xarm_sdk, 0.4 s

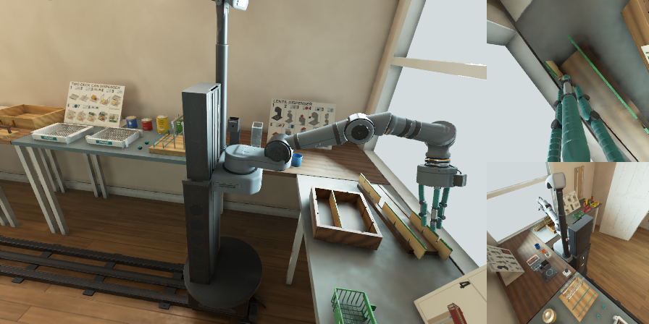R 735 -212 80, 12 -33 -94, -99 -10 -9, 30. Base. Camera 148 -873 580, -8 89 -46, 99 12 6
arm.set_servo_cartesian([734.9, -212.3, 80.2, -174.6, -19.6, -86.0])
arm.set_gripper_position(196)
base.move(0.0, 0.0, 0.0)

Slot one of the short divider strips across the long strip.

arm.set_servo_cartesian([741.3, -225.0, 44.9, -174.6, -19.6, -86.0])
arm.set_gripper_position(0)
base.move(0.1, 0.1, 0.0)
